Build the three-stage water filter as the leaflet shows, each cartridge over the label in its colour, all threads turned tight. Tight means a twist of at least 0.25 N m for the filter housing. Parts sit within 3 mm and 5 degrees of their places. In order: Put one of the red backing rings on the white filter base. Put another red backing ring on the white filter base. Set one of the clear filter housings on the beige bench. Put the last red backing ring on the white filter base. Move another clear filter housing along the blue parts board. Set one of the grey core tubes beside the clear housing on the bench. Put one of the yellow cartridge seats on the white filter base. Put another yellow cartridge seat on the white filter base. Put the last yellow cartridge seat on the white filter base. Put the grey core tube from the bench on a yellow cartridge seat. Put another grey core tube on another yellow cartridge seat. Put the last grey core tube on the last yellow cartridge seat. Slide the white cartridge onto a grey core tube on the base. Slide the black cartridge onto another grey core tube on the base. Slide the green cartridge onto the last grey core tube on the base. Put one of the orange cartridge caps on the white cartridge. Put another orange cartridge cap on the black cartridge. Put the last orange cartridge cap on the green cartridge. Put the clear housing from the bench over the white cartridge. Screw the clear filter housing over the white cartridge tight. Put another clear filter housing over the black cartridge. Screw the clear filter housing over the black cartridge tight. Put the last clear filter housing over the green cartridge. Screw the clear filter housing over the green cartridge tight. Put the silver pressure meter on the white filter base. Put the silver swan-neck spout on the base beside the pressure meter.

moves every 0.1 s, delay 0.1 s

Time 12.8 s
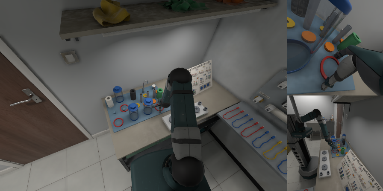C549 R539717403500600500503500600096t515490624i524603625m506604625e541581345 E490549

R500502500
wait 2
Rt500508501i500495500m500494500
Rt500514501i500489500m500488500
Rt500513500m500487500
Rt500511500m500487501
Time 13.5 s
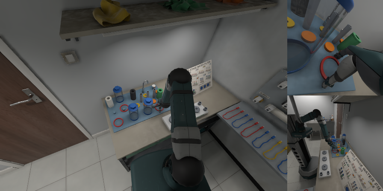C549 R539717403500600501503499600083t515499625i524596627m506598625e541581345 E490549

Rt499500500i500504499m500499500
Rt500504501i500502501m500498501
Rt500509501i500499501m500496500
Rt501512501i500496501m500494500
hold
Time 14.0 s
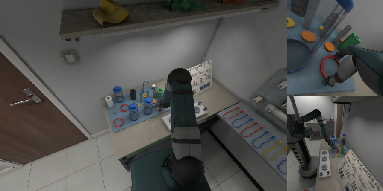C549 R539717403500600501503499600080t515501625i524596626m506596625e541581345 E490549

Ri500497500m500493500
hold
hold
R504486493500501500500t500511500m500492500
R509471486500502500500
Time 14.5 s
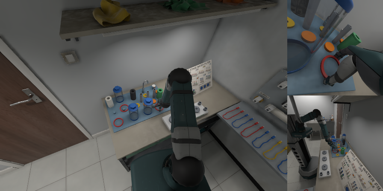C549 R540715402500600500504500600079t515501625i524595626m506595625e541579343 E490549

R517465476500504500500
R524469467499506500500
R527472462499507500500
R527472461500508500500
R527472460500508500500
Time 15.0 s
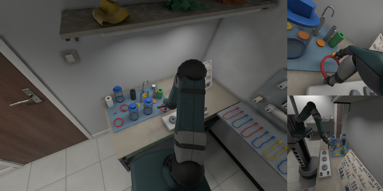C549 R551698386500600501514499599079t515502624i524595626m506595625e547561332 E490549

R527473460499508500500
R525476462499508500500
R523480466499507500500
R517488475499505500500
R511496484499504500500
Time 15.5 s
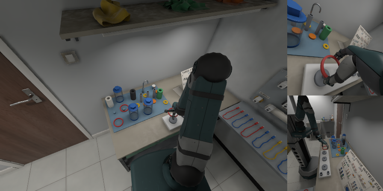C549 R562687368500600500527500596079t515502624i524595626m506595625e552549318 E490549

R507500493
R503501497
hold
hold
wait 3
R501515501
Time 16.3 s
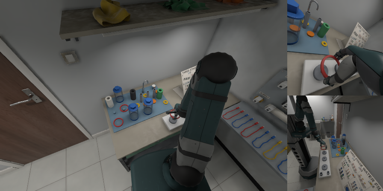C549 R564687365500600500529500596079t515502624i524595626m506595625e553549317 E490549

R502530502
R502537502
R501534501
R500525500501500500500
R500516500i499496501
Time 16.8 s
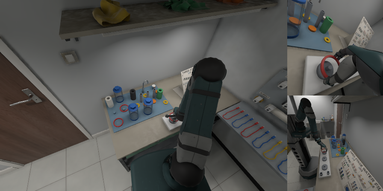C549 R564702366500600499529501596079t515502624i524595626m506595625e557563330 E490549

R500507500
R500502500
hold
hold
hold
hold
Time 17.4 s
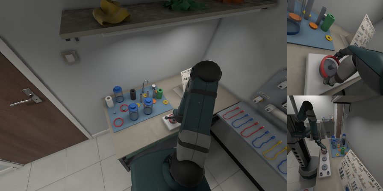C549 R564705366500600500529500596079t515501624i524595626m506595625e558564332 E490549

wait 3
R500503500
R500505500
R500507500
R500509500
R500511500
R501511500
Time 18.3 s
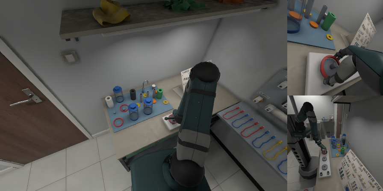C549 R564709366500600500529500596079t515501624i524595626m506595625e559568335 E490549

R501510500
R500507500
hold
hold
hold
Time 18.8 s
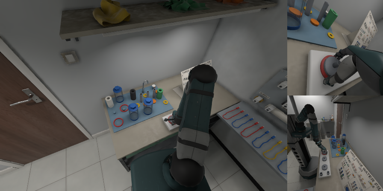C549 R564712366500600501529499596079t516501624i523595626m506595625e559571336 E490549

Rt500506500i500499500m500497500
Rt500501500i500500501m500500501
Rt500498500i500502500m500502500
Rt500496500i500504500m500504500
Rt500490500i500509498m500510500
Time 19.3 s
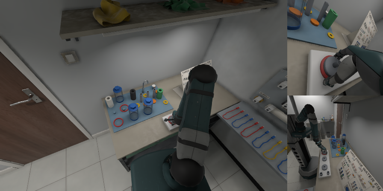C549 R564712366500600501529499596083t515498624i523596626m506596625e559571336 E490549

Rt500490499i500510497m500511500
Rt500494499i500508497m501511500
Ri500502499m501507500
Ri500498501
Rm500501501
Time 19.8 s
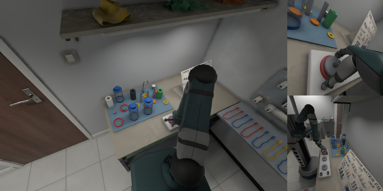C549 R564712366500600501529499596096t515490623i524606624m507608625e559571336 E490549

hold
Rm500498501
hold
Rm500497500
Rm500496500
Rm500496501
Rm500495501
hold
Rm500495501
R498492500m500495501
R496474501499499500500m500495501
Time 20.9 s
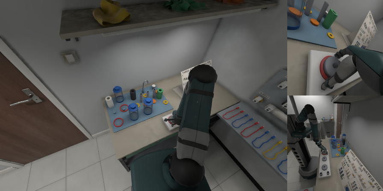C549 R564712366500600501529499596096t515490623i523603625m506605625e559570336 E490549

R488460504499496500500m500499500
R477456508500493500500m500501499
R467458511500491500500m500502499
R461460512500489500500
R459461511500489500500m500501500
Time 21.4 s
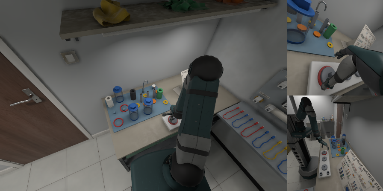C549 R554692370500600500518500598096t515490623i523603625m506603625e547551321 E490549

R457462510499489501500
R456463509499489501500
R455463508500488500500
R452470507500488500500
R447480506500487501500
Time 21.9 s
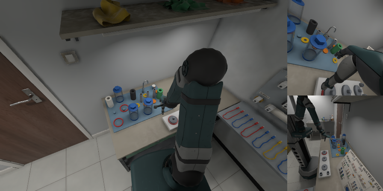C549 R532672375501600500497500600096t515490623i523603625m506604625e537540305 E490549

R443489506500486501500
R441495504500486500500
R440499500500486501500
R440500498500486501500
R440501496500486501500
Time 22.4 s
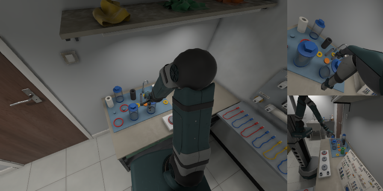C549 R504667377500600500472500596096t515490623i523603625m506604625e527540304 E490549

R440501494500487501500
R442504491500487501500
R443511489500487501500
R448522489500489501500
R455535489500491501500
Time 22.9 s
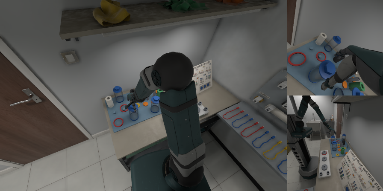C549 R474670373501600500451500587096t515490623i523603625m506604625e514545308 E490549

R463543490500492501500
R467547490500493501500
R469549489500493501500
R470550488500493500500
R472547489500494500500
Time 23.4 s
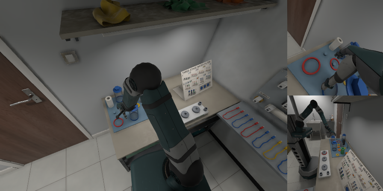C549 R456693368501600500439500579096t515490623i523603625m506604625e497562319 E490549

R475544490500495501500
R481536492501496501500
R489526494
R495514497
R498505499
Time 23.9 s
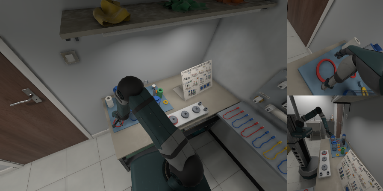C549 R447712364500600500433500575096t515490623i523603625m506604625e488576323 E490549

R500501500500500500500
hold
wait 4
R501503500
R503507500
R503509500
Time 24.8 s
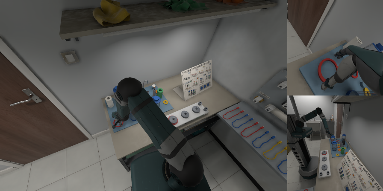C549 R447713364500600500433500575096t515490623i523603625m506604625e488578324 E490549

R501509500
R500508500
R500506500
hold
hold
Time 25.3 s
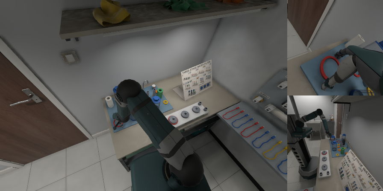C549 R447717364500600501433499575096t515490623i523603625m506604625e487581325 E490549

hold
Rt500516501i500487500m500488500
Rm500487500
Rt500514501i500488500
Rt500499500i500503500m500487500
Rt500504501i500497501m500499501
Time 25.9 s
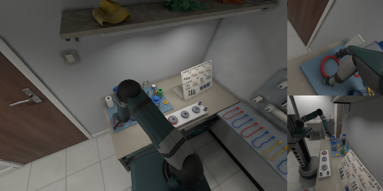C549 R447717365500600501433499575080t515500624i524594625m506594625e487581325 E490549

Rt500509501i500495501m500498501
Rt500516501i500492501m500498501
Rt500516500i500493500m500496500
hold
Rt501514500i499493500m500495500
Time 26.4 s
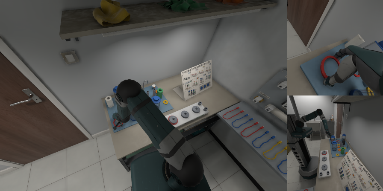C549 R447717365500600501433499575078t515500624i524594625m507594625e487580325 E490549

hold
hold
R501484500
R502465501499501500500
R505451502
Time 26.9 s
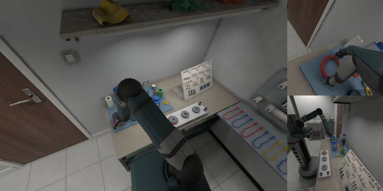C549 R448710364500600500434500575078t515501624i524594625m506594625e489574323 E490549

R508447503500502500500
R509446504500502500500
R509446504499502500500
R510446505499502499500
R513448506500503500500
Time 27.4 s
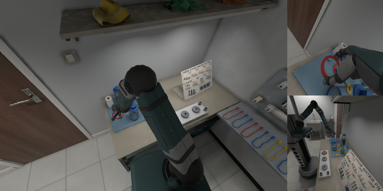C549 R452682366500600500437500577078t515501624i524594625m506594625e502553312 E490549

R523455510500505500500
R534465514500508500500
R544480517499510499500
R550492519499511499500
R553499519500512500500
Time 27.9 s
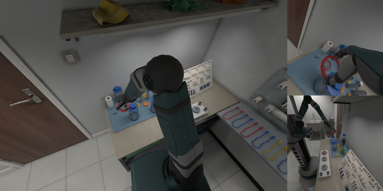C549 R470666373500600500449500586078t515501624i524594625m506594625e515543305 E490549

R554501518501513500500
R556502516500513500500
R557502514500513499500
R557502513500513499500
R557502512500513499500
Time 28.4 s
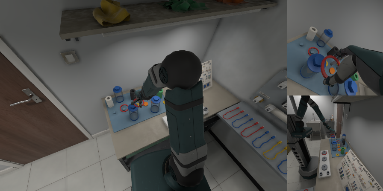C549 R498667381499600500470500595078t515501624i524594625m506594625e525542307 E490549

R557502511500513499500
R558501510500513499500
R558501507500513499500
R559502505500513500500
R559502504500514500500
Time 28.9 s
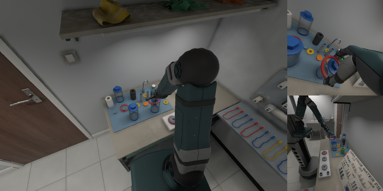C549 R526668385500600500494500600078t515501624i524594625m506594625e535541308 E490549

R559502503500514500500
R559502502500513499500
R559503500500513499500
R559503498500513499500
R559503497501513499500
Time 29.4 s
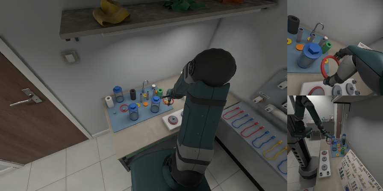C549 R556669385499600500518501598078t515501624i524594625m506594625e546542309 E490549

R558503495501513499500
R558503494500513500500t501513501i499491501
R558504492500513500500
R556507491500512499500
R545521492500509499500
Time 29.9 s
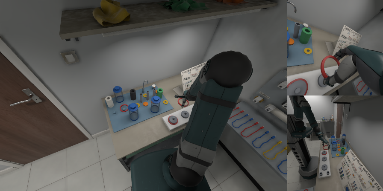C549 R584671382500600500541500591078t515500624i524594625m506594625e557545309 E490549

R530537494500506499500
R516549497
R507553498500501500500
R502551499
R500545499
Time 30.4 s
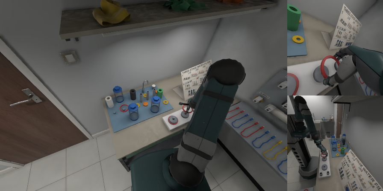C549 R592695380500600500546501589078t515500624i524594625m506594625e568560324 E490549

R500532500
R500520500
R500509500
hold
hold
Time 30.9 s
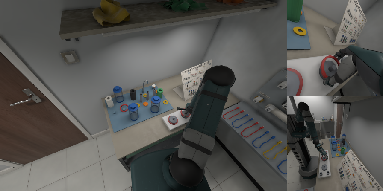C549 R592705380500600500546500589078t515500624i524594625m506594625e570568329 E490549

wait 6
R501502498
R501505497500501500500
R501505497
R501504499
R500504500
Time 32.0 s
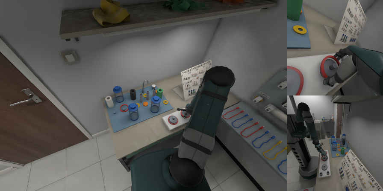C549 R593706379500600500547500588078t515500624i524594625m506594625e571569330 E490549

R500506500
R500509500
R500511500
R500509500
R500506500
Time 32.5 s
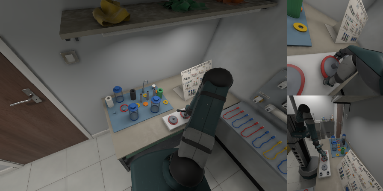C549 R593711379500600500547500588078t515500624i524594625m506594625e572573332 E490549

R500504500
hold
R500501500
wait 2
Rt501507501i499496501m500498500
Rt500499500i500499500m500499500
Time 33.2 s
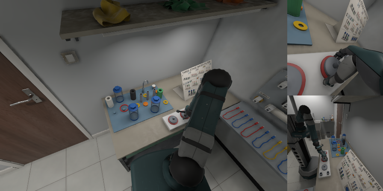C549 R593712379500600500547500588078t516500624i524594625m506593625e573574333 E490549

Rt500498500i500502500m500502500
Rt500496500i500504500m500505500
Rt500492499i500510499m500512500
Rt500492499i500506500m500513500
Rm500511500
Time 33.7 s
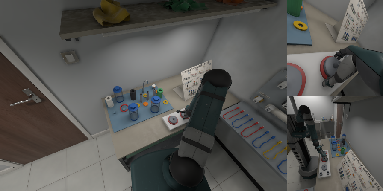C549 R593712379500600500547500588092t516493624i524601625m506600625e573574333 E490549

Rt499498500i500502500m500507500
hold
Ri500501500m500501501
Rm500499500
Rm500498500
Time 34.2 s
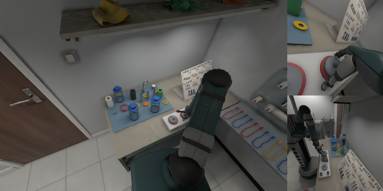C549 R593712379500600500547500588096t515490624i524604625m506608625e573574332 E490549

Rm500497500
Rm500496501
Rm500496501
R498491500500499500500t500502501m500497501
R495473501t500506502i500497501m500496501
R485461502500497500500t500511503i499495502m500495501
R470460503500493500500t500499500i499500500m500499500
R458463504499490500500i500502499m500500499
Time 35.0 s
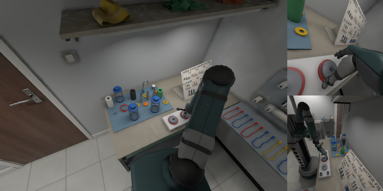C549 R588700380500600501543499590090t515496625i524600626m506602626e566562327 E490549

R453465505499490500500
R452466504500489501500
R451467504500489500500
R451467503500489501500
R450467503500489501500
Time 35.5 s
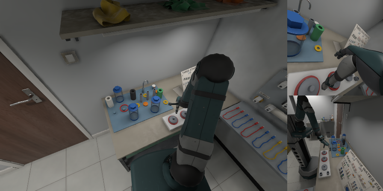C549 R565682382501600500525500597096t515491624i524603625m506603625e550548316 E490549

R449469502500488501500
R447473502500487500500
R444481501499487500500
R441491501499486501500
R439499500500486501500
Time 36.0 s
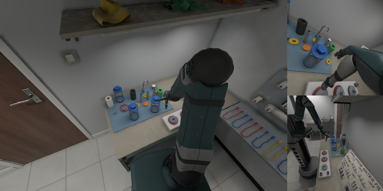C549 R538669382501600500503500600096t515491624i524603625m506603625e538541307 E490549

R438503499500486501500
R438505498500486501500
R439506496500486500500
R439506495500486500500
R438506495500486501500
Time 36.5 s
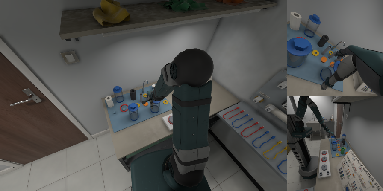C549 R508670381501600500477500597096t515491624i524603625m506603625e527543309 E490549

R441507494500487501500
R445508493500488501500
R456510494500491501500
R471511496500494501500
R484509498
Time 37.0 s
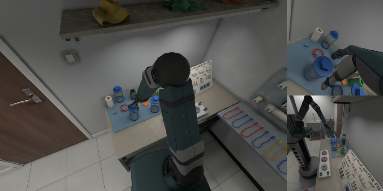C549 R482674379500600500458500591096t515491624i524603625m506603625e517547312 E490549

hold
R498501499
hold
hold
hold
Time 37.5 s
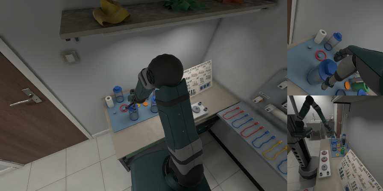C549 R480676378500600500457500590096t515491624i524603625m506603625e516548313 E490549

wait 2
R501504500
R502508500
R502512500
R501513500
R500512500
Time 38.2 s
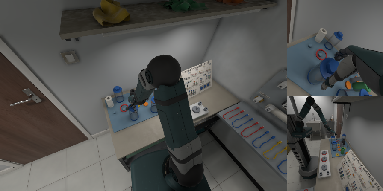C549 R480680378500600500457500590096t515491624i524603625m506603625e515550316 E490549

R500511500
R500509500
R500506500
hold
hold
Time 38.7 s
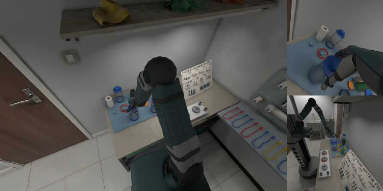C549 R480684378500600500457500590096t515491624i524603625m506603625e513553318 E490549

hold
Rt500513500i500486500m500488500
hold
Rt500512500i500488500m500488500
Rt500507500i500501500m500488500
Rt500507501i500496501m500498500
